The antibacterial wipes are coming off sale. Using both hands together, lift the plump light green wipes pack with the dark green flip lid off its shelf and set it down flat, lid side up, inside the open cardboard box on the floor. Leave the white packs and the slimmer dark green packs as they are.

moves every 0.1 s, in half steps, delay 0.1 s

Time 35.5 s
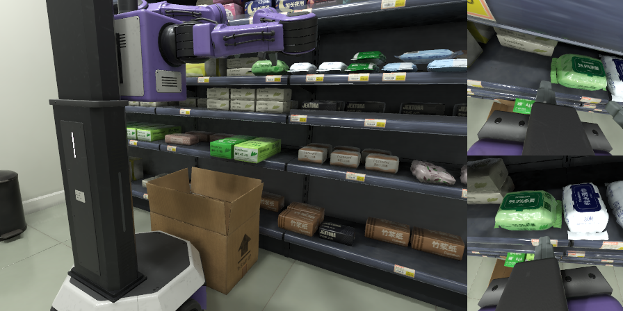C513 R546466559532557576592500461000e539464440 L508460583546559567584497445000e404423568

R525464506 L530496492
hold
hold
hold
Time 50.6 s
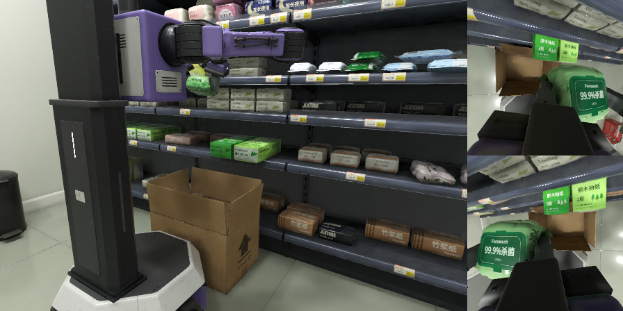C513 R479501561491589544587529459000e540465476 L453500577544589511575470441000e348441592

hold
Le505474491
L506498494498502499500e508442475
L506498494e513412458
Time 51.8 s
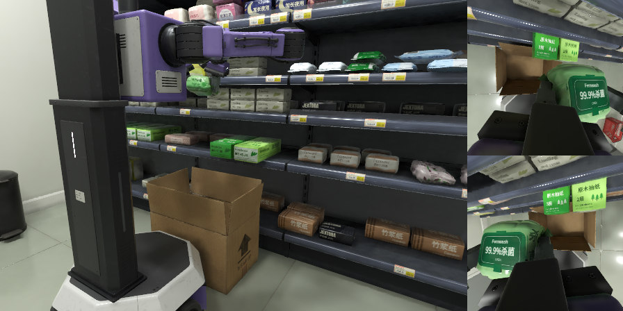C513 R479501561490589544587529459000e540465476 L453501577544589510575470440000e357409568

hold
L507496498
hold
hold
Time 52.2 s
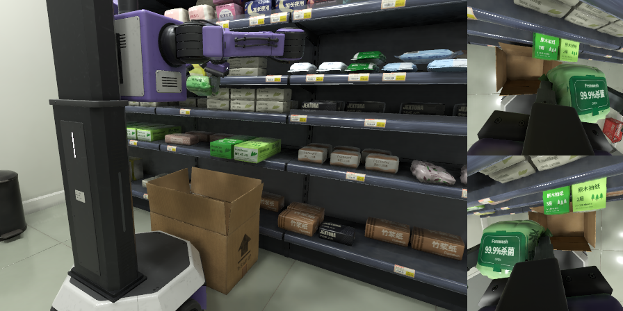C513 R479501561490589544587529459000e540465476 L453501577544589510575470441000e360404561

hold
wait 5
Re500490500
Re500464494
Re495432490
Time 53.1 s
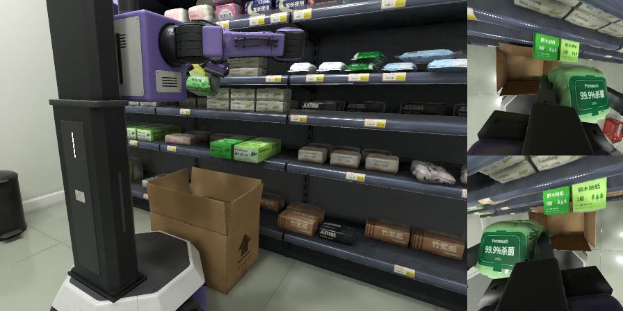C513 R479501561490589544587529459000e540463476 L453501577544589510575470440000e360404561

Re489412488
Re483402486
Re477400487
Re471400487
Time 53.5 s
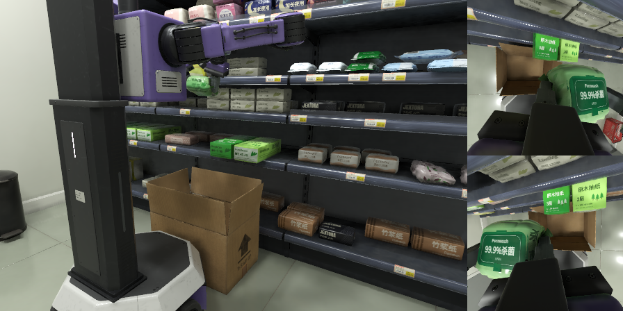C513 R478501561490589544587529459000e538449473 L453501577544589510575470440000e360404561

Re464400487
Re455398488
Re447396490
Re438396491
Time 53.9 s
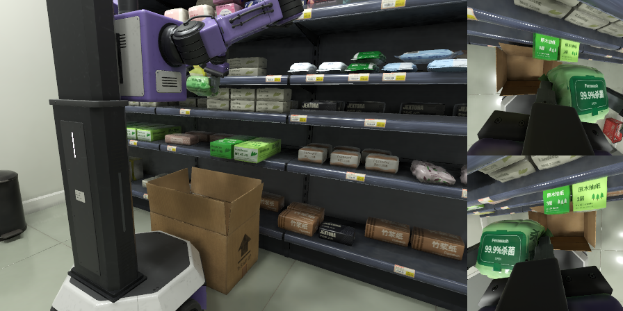C513 R478501561490589544587529460000e532433471 L453501577544589510575470440000e360404561

Re429396493
Re420400496
Re413406498
Re406414500
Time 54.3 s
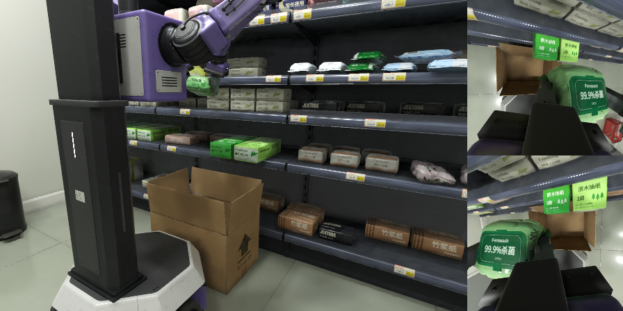C513 R478501561490589544587529460000e520416470 L453501577544589510575470440000e360404561

Re405424502
Re407436503
Re421452505
hold
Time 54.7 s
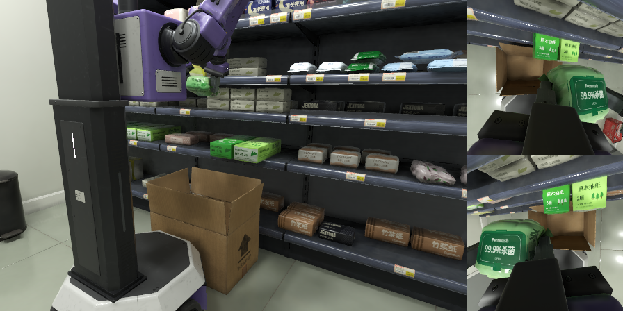C513 R478501561490590543587529460000e506405470 L453501577544589510575470440000e360404561

hold
R494494506
hold
hold
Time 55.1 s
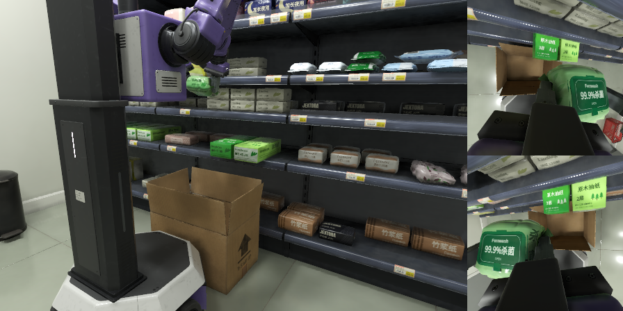C513 R479501561490589544587529459000e503404471 L453501577544589510575470440000e360404561

hold
hold
hold
hold
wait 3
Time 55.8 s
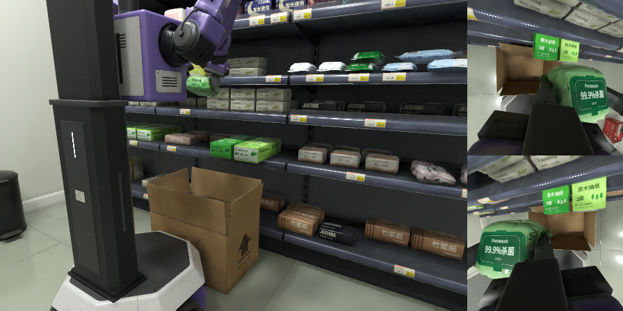C513 R479501561490589544587529459000e503404471 L453501577544589510575470440000e360404561

hold
hold
hold
Le509492486
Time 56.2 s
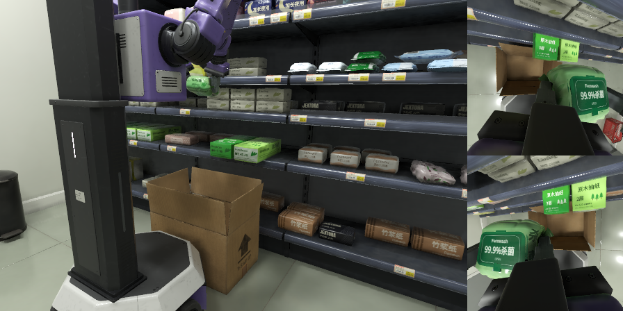C513 R479501561490589544587529459000e503404471 L453501577544589510575470441000e360404561

Le518482468
L506496494e527476454
Le530476449
Le532478449
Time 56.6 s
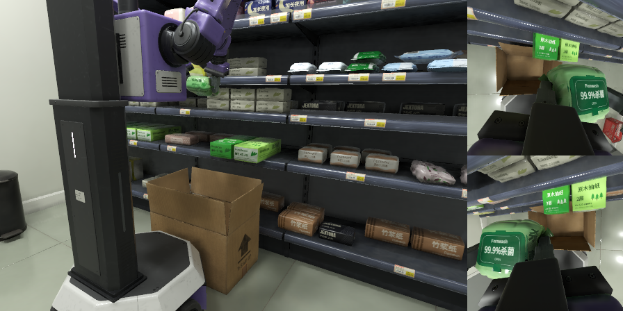C513 R479501561490589544587529459000e503404471 L453501577544589510575470440000e363401555

Le531480453
Le531484455
R492522506 L508524496
R492564506 L508566496501500496500
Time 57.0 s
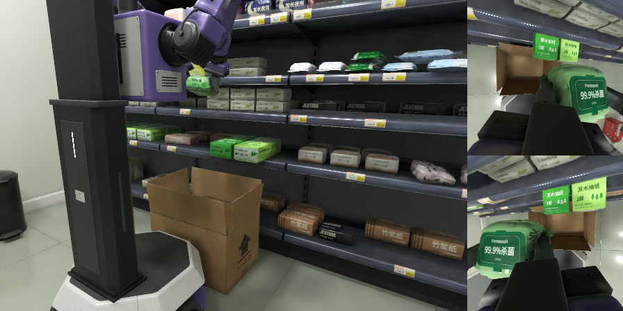C513 R479502561490589544587529459000e503404471 L453501577544589510575470440000e368398548

R492602506504500501500 L508604496
R492624506 L505628497
R490630505 L506634495
R491630503 L504634493
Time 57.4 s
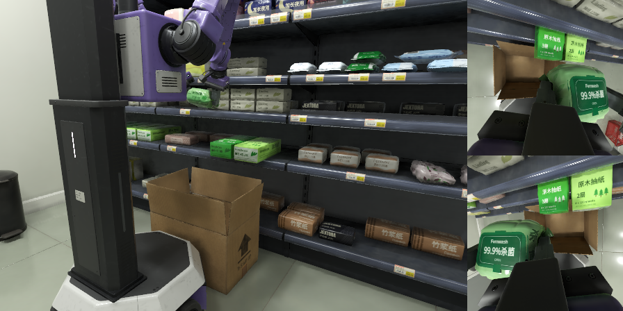C513 R479520561491589544587529459000e493404487 L453520577544589511575470441000e382403555

R491630503 L504634493501500496500
R492632504506498502500 L506634494
R492634506e431588627 L506636494
R492632506e463602612 L506636494
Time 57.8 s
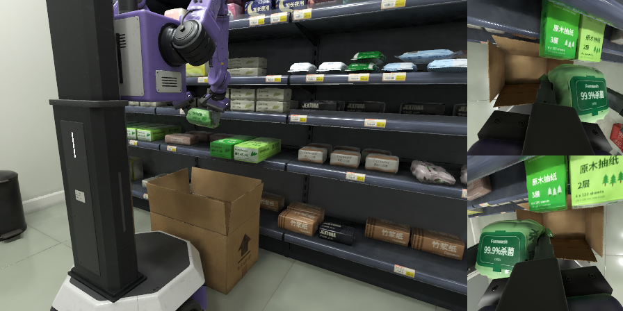C513 R479542561491589544587529459000e480414509 L453542577545589511575470441000e398415564

R490632505e498612596 L506636494
R490634505506500500500e523620582 L507636492501500496500
R490634505e542626567 L507636492
R490634505e554632554 L507636492503502497500e555630534
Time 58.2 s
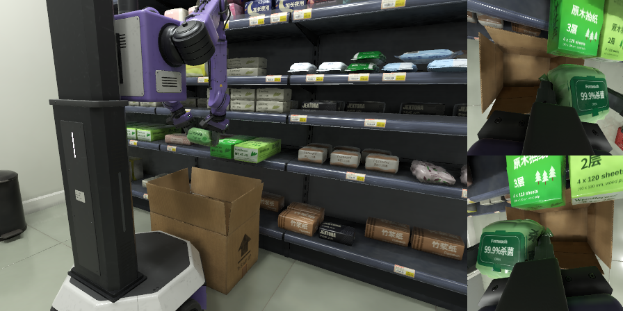C513 R479564561491589545587530460000e482433523 L453564577545588512575470441000e410433571

R492634506504500499500e563636540 L508634494e532634539
R495634509504500499500e561640527 L511634497503502497500
R498632514507500498500e559642514 L513632504504500495500
R504628522509500499500e544638505 L518628510504500495500
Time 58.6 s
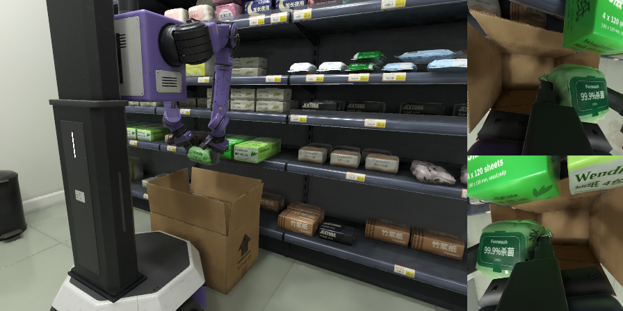C513 R479587562492588547587529460000e491455529 L453586578546588514574471440000e415455577

R508620530509500497500 L524622516506500494500
R512614537512498495500 L528616523509500492500e486632510
R512610541512498495500 L531612528511502493500
R514608544514498496500 L532608533511500491500
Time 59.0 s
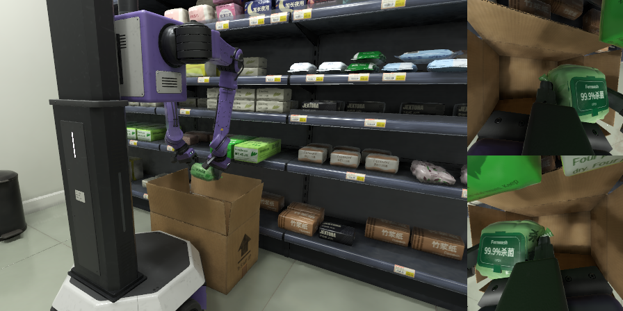C513 R482606566495586551588528462000e494476529 L456606583548586518574471439000e414476578

R510586536511500497500 L528586525
R502550526 L519552512
hold
hold
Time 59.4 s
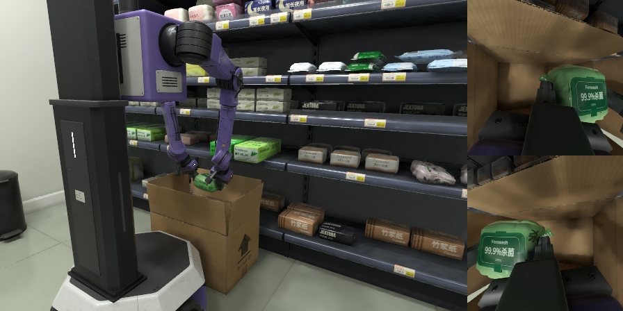C513 R485617570496584554588528462000e494489526 L458617587550584521573472438000e412489577

R491498508
hold
hold
hold
hold
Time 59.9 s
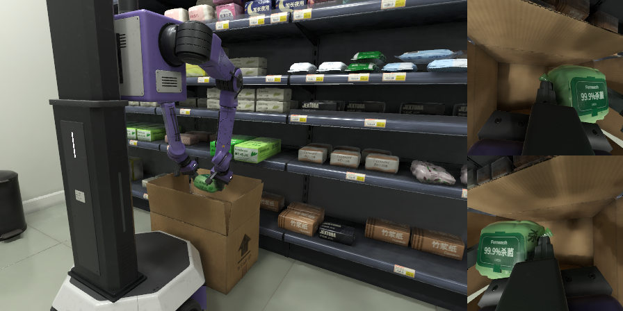C513 R485618570497584554588528462000e494489526 L458617587550584521573472438000e412489577

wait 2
R489496507 L511500493
R489500507 L511504493
R489508507e503512499 L509510492e500514500
R489516507e503522499 L509518492e500522500
R489526507e502530501 L509528492e502530501
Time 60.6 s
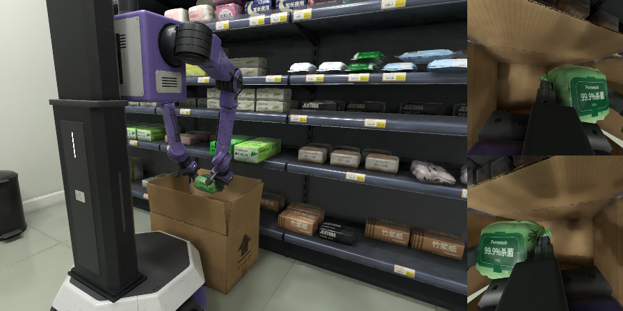C513 R485619570497584554588528462000e494491526 L458619587550584521573472438000e412491577

R489534507e500538500 L511536493e503538499
R489542507e500548500 L509544492e501548498
R489550507e501556498 L509552492e499556497
R489558507e499564496 L509560492e497564497
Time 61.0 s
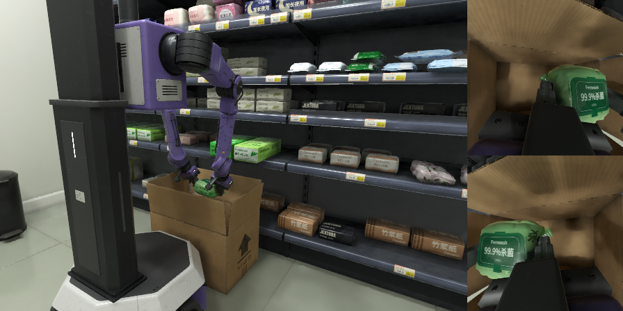C513 R485626570497584554588528462000e494498526 L458626587550584521573472438000e412498577

R489558507e499564496 L511560493e499564496
R489554507e499558497 L511554493e501558498
R491548508e500552500 L511550493e503554499
R489550507e500554500 L509552492e501556498
